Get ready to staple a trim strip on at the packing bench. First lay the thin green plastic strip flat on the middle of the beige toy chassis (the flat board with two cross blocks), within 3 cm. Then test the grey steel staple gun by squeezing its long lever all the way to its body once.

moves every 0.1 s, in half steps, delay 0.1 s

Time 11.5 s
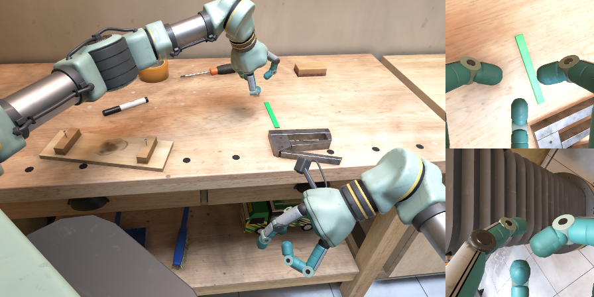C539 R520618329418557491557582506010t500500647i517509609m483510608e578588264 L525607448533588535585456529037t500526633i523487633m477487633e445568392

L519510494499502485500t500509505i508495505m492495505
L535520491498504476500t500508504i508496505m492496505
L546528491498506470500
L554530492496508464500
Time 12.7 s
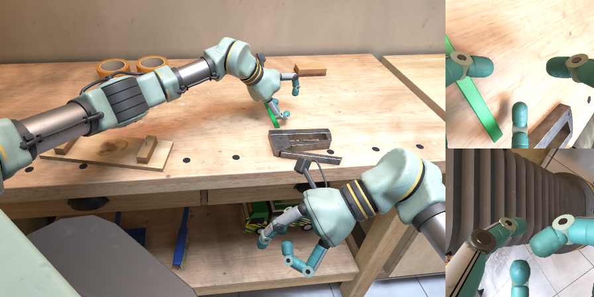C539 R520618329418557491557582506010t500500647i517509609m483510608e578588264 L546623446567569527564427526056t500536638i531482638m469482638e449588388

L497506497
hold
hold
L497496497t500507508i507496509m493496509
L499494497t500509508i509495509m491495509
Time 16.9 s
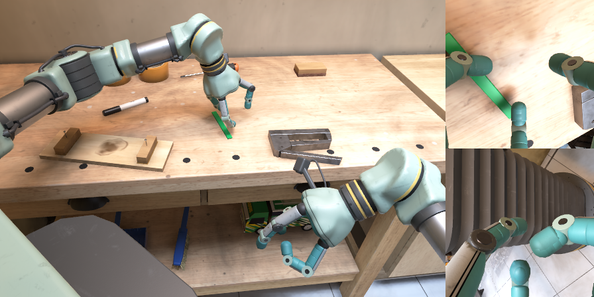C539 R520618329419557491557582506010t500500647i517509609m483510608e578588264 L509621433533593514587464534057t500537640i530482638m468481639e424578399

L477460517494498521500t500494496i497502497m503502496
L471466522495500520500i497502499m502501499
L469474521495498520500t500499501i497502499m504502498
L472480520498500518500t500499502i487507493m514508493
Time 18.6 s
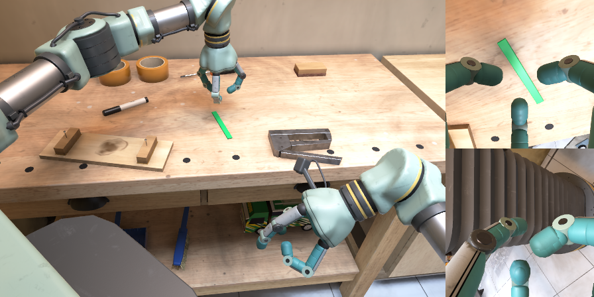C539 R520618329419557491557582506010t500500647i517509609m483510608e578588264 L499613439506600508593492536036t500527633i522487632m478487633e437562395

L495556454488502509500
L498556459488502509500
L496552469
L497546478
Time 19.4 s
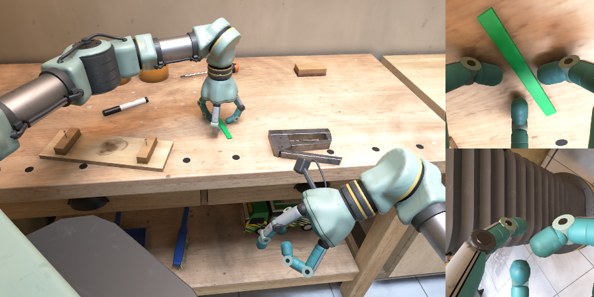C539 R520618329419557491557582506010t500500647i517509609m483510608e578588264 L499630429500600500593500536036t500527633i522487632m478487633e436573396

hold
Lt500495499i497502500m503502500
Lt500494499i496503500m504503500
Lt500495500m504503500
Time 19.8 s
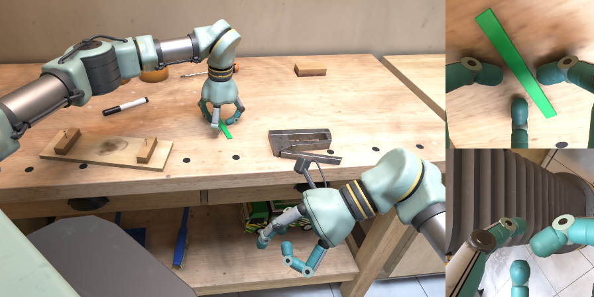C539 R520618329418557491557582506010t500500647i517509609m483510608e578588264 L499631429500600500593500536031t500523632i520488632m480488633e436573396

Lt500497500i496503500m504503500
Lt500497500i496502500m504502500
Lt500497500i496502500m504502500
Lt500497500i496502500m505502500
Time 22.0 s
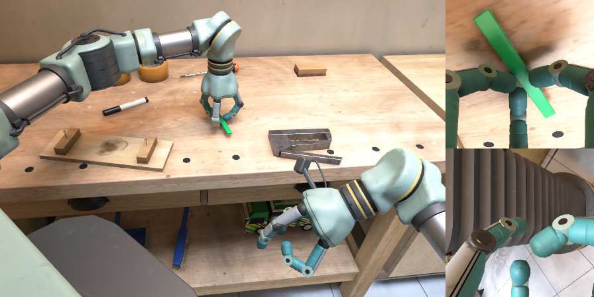C539 R520618329418557491557582506010t500500647i517509609m483510608e578588264 L499622429500600500592500540011t500518634i510493631m492493632e436566396

L435420468500456500500
L403450457500454500500
L387476449498454499500
L378496444498454499500
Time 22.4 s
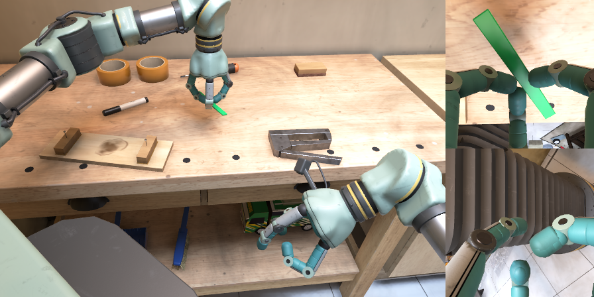C539 R520618329418557491557582506010t500500647i517509609m483510608e578589264 L490610425500600501580500560010t500518634i509493631m493493631e425563399

L379504442497454501500
L379504442499452502500
L379504442497452501500
L380504442497454501500
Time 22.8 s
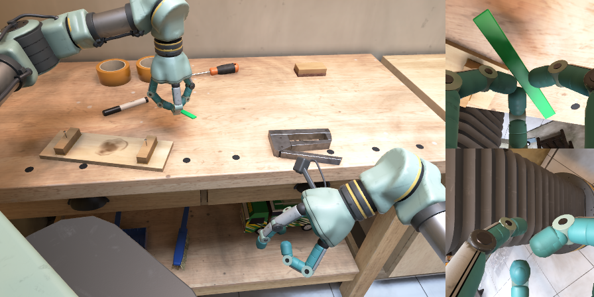C539 R520618329418557491557582506010t500500647i517509609m483510608e578589264 L466610414500600501557499582010t500518634i509493631m493493631e396567401

Re498498506 L382504445498454499500e390528480
L389502448499458502500
L398502453499460502500
L411502458499466502500
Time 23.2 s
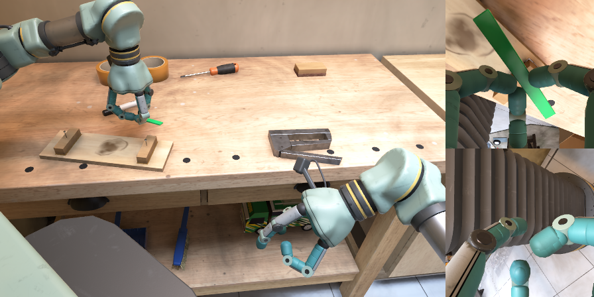C539 R520618329419557491557582506010t500500647i517509609m483510608e578589264 L446611405500600500533499594010t500518634i509493631m493493631e376571396

L424502462498470499500
L441500468498478499500
L456498476498482499500
L473498486499490502500
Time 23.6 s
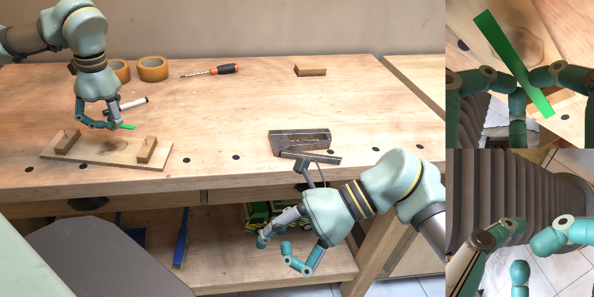C539 R520618329419557491557582506010t500500647i517509609m483510608e577589264 L433612399501600500516500599010t500518634i509493631m493493631e365572392

hold
hold
hold
hold
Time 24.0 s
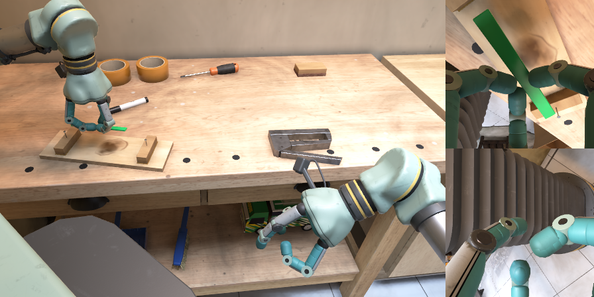C539 R520618329419557491557582506010t500500647i517509609m483510608e577589264 L430612398500600500513500599010t500518634i509493631m493493631e363572391

hold
L501496496
hold
hold
L501498498
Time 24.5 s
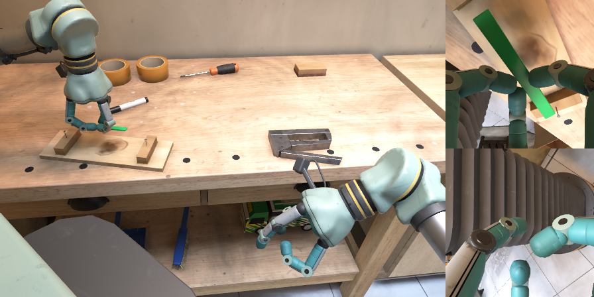C539 R520618329419557491557582506010t500500647i517509609m483510608e577589264 L431612398500600500513500599010t500518634i509493631m493493631e364572391

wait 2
L501512496
L503528497
L503546497
L503552497501498498500
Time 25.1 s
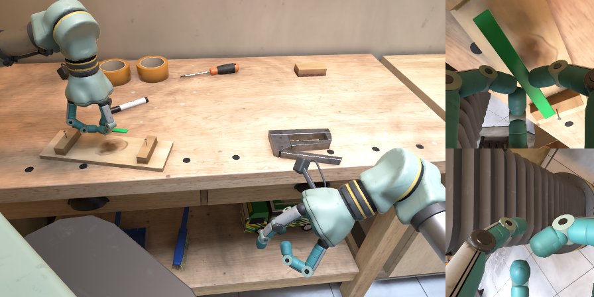C539 R520618329419557491557582506010t500500647i517509609m483510608e577589264 L431615398500600500513501599010t500518634i509493631m493493631e364574391

L501552496
L501546496
L499536497
L501526498
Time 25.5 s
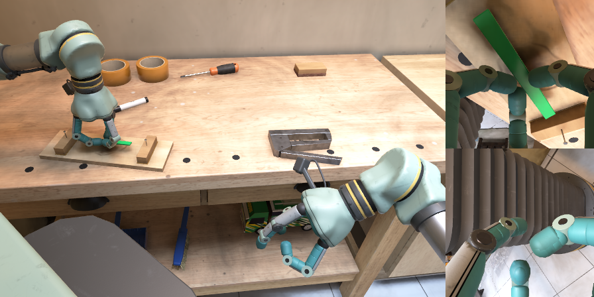C539 R520618329419557491557582506010t500500647i517509609m483510608e577589264 L431624398500600500512500599010t500518634i509493631m493493631e363578390

hold
hold
L499498497
hold
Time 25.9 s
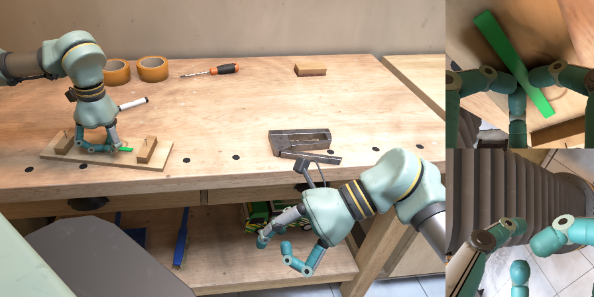C539 R520618329419557491557582506010t500500647i517509609m483510608e577589264 L431627398500600500512500599010t500518634i509493631m493493631e362579390

L499498497
Lt500495497i500502499
Lt500498497i502501499m498501499
Lt500502498i507498501m492498501
Lt500505500i511496502m488496502
Lt500505500i510496502m488496502
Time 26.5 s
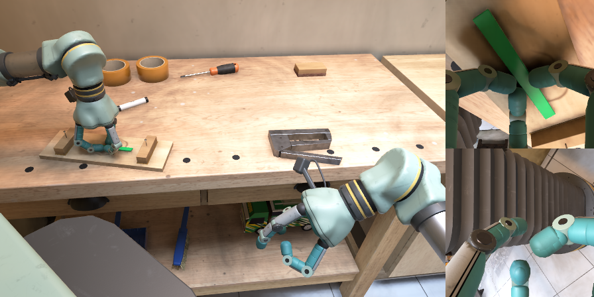C539 R520618329419557491557582506010t500500647i517509609m483510608e577589264 L431627398500600500512500599015t500519632i512492631m489492631e362579390

Lt500503500i506497501m493497501
hold
Lm500499500
L501494498
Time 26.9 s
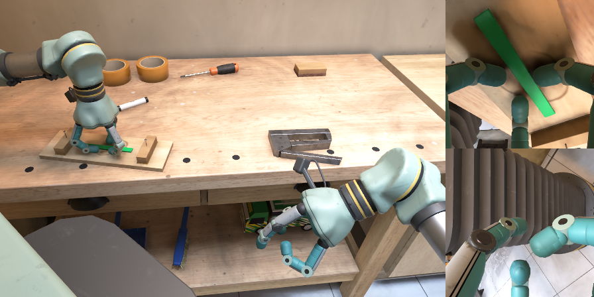C539 R520618329419557491557582506010t500500647i517509609m483510608e577589264 L431627398500600500512500599030t500523632i520489633m480489633e362579390

L501482498
L501466498
L499446496
L499436496
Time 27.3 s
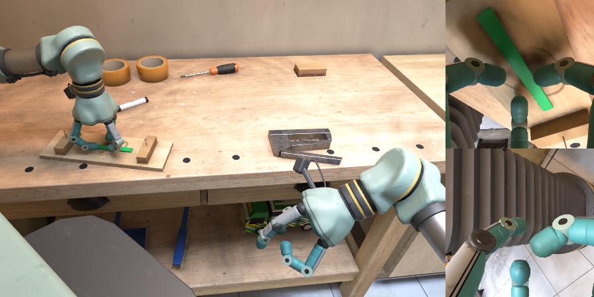C539 R520618329419557491557582506010t500500647i517509609m483510608e577589264 L431622398500600500512500599030t500523632i520489633m480488633e363577390

L499434496
L501440498
L501448498
L501458498
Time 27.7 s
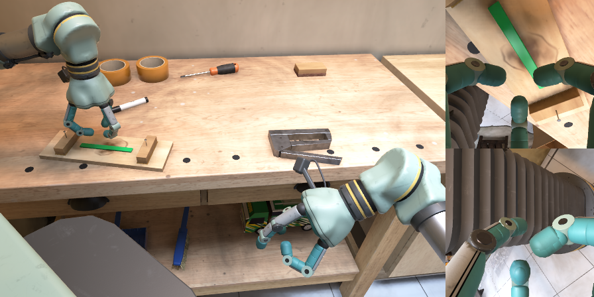C539 R520618329419557491557582506010t500500647i517509609m483510608e577589264 L431612398500600500512500599030t500523632i520489633m480488633e364572391

L499474497
hold
hold
hold
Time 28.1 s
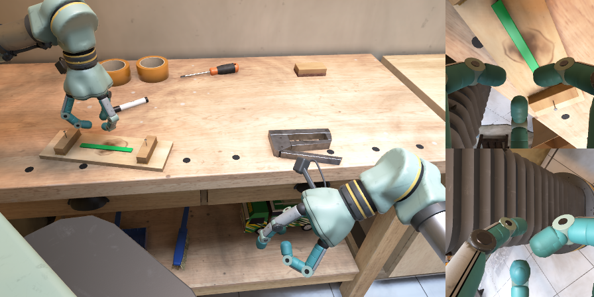C539 R520618329419557491557582506010t500500647i517509609m483510608e577589264 L431609398500600500512500599030t500523632i520489633m480488633e364571392

hold
Lt500507506i506496506m494497506
Lt500522514i521487515m478488515
Lt500545515i536479515m463479515
Lt500548508i542476507m457475507
Li529484501m471483501
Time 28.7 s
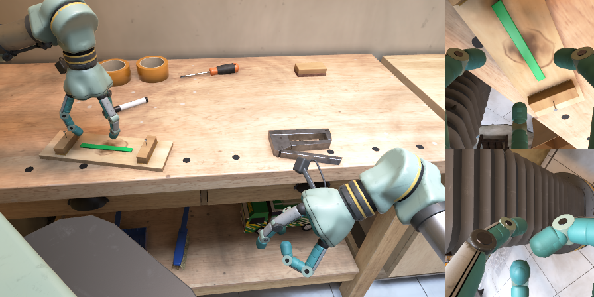C539 R520618329419557491557582506010t500500647i517509609m483510608e577589264 L431609398500600500512500599109t500564649i553469649m446469649e364571391

Lt500518497i518490497m483490497
hold
hold
hold
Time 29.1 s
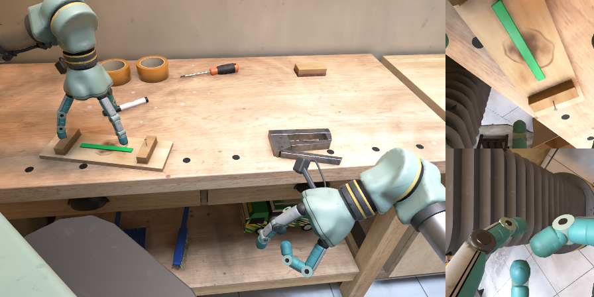C539 R520618329419557491557582506010t500500647i517509609m483510608e577589264 L431609398500600500512500599142t500582647i570459647m430459647e364571391

hold
L520494499
L543492498
L575488499503498499500
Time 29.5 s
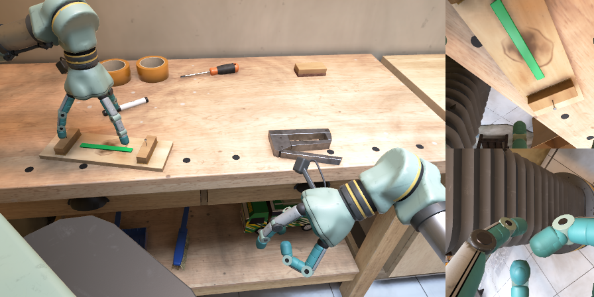C539 R520618329419557491557582506010t500500647i517509609m483510608e577589264 L434609398500600500512500599142t500582646i571459646m430459647e367571393

L596486500
L613482500503496497500
Re499500504 L623480499e620484532
L628482499501496496500
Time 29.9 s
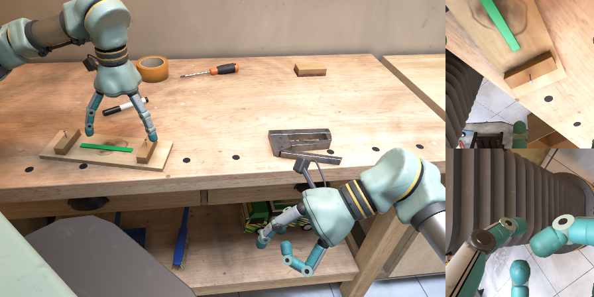C539 R520618329419557491557582506010t500500647i517509609m483510608e577589264 L453606399501600501510499599142t500582646i571459646m430459647e385570399

L630482500
L630486500503496497500
L632488500503496497500e625480502
L631492502504496495500e621480494
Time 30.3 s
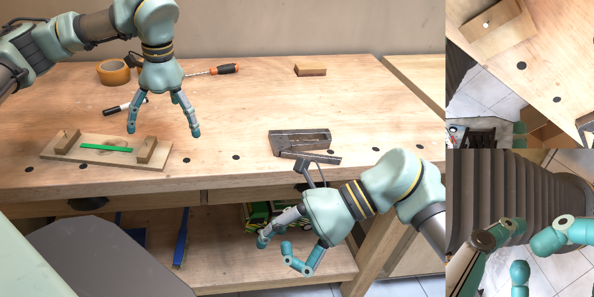C539 R520618329419557491557582506010t500500647i517509609m483510608e577589264 L473604399502600502508498600142t500582646i571459646m430459647e402567401

L631492502
L629498501504498495500
L629500501
L627504501504496495500
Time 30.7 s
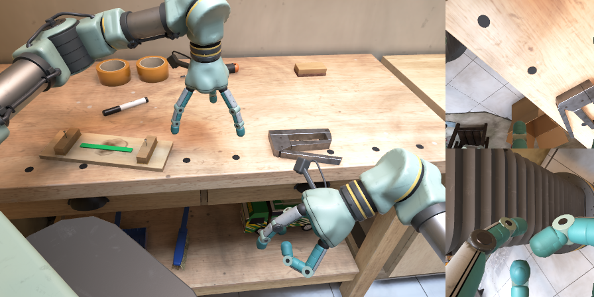C539 R520618329419557491557582506010t500500647i517509609m483510608e578589264 L497604400504600503507497600142t500582646i571459646m430459647e424564399

L625506502
L616506501502496494500
L608506500
L591504501501498496500
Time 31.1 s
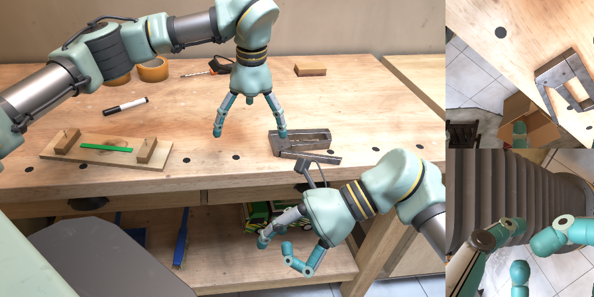C539 R520618329419557491557582506010t500500647i517509609m483510608e578589264 L519605400506600504505496600142t500582646i571459646m430459647e445563392

L578504500503498497500
L559502500
L545502499
L525500501
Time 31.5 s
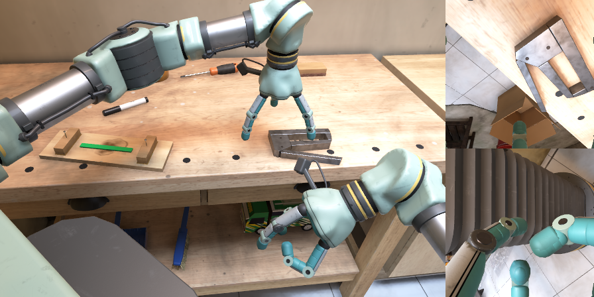C539 R520618329418557491557582506010t500500647i517509609m483510608e578589264 L534606400507600505503495600142t500582646i571459646m430459647e462561381

hold
L498496499501498498500
hold
hold
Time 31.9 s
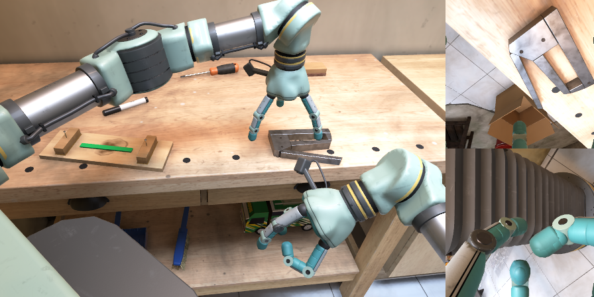C539 R520618329418557491557582506010t500500647i517509609m483510608e578589264 L536606400508600505503495600142t500582646i571459646m430459647e463561380

L496498499
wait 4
L494498500
L492498499
hold
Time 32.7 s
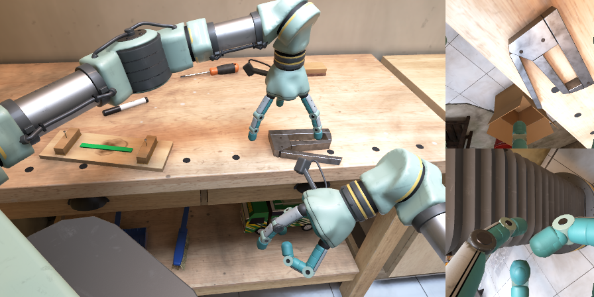C539 R520618329418557491557582506010t500500647i517509609m483510608e578589264 L535606401508600505503495600142t500582646i571459646m430459647e463561380

hold
hold
L510506491
L524516481499502497500
L544530467
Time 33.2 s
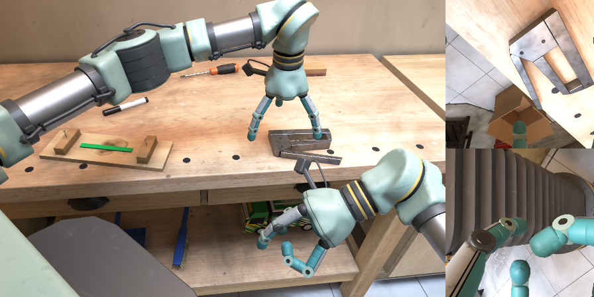C539 R520618329418557491557582506010t500500647i517509609m483510608e578589264 L535607400508600505502495600142t500582646i571459646m430459647e463561380

L555540460497502497500
L558548457497500497500
L551550463
L533554473499500496500
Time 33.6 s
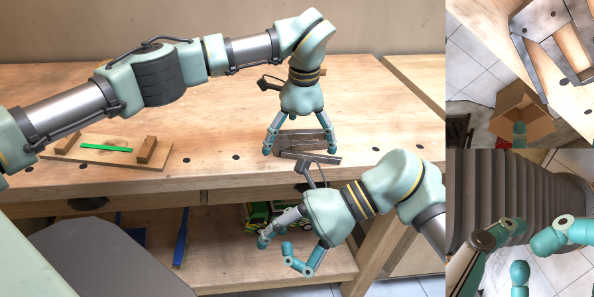C539 R520618329418557491557582506010t500500647i517509609m483510608e578589264 L546615393509600503503497600142t500582646i571459646m430459647e474566370

L514552486
L499546496
L494536498
L494520498
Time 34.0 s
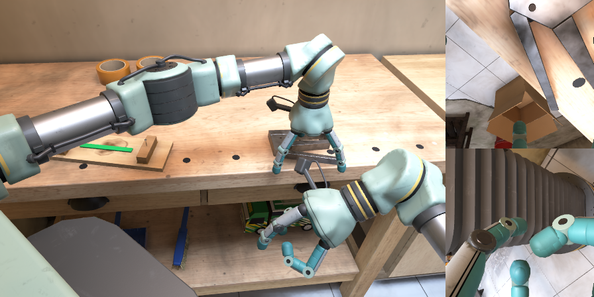C539 R520618329418557491557582506010t500500647i517509609m483510608e578589264 L550623391511599503503497600142t500582646i571459646m430459647e476570369

hold
hold
L494498498500500500500t500495500i496502500m504502500
Lt500487500i489506500m510506500
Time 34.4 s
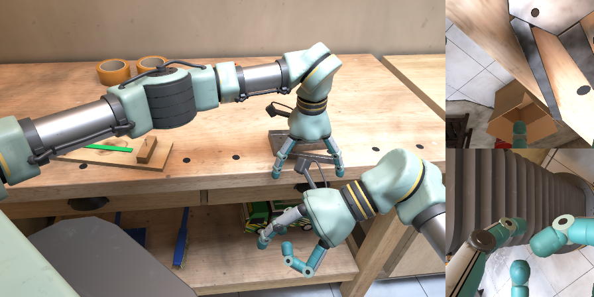C539 R520618329418557491557582506010t500500647i517509609m483510608e578589264 L550626391511599503503497600142t500582646i571459646m430459647e476572369

Lt500487500i489506500m510506500
L495496496t500493501i490506500m509506500
Lt500505501i490506500m509506500
Lt500507500i490506500m510506500
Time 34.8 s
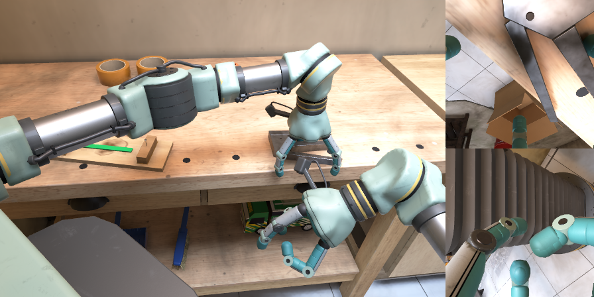C539 R520618329418557491557582506010t500500647i517509609m483510608e578589264 L550626391510599503503497600121t500572647i558467647m442466647e476572368

Lt500504500i496502500m505502500
Lt500487501i490506500m510505500
Lt500493500i497502500m502501500
Lt500491500m502502500
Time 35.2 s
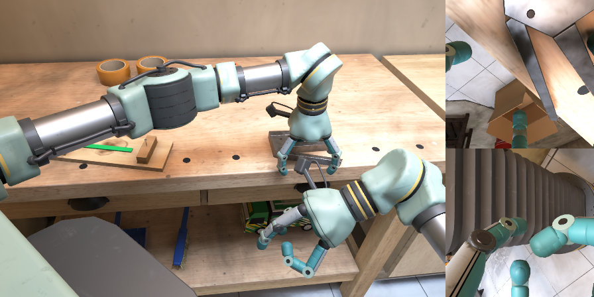C539 R520618329418557491557582506010t500500647i517509609m483510608e578589264 L550626391511599503503497600106t500572648i548472647m452472647e476572368

Lt500486501i485509499m515509499
Lt500471500i467519492m533519492
Lt500461497i457525484m543525484
Lt500503499i514493501m487492501
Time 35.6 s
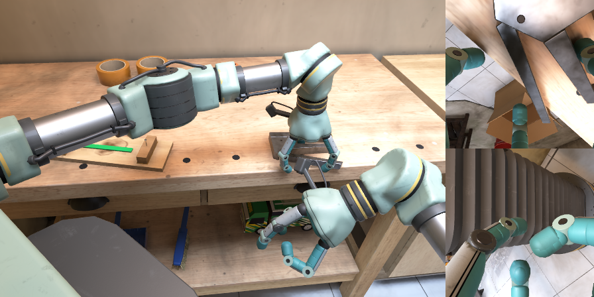C539 R520618329418557491557582506010t500500647i517509609m483510608e578589264 L550626391511599503503497600077t500559648i534480646m466480646e476572368

Lt500503498i530483506m470487504
Lt500503498i538481505m462483504
Li515492500m482492500
Li503498499m497500499
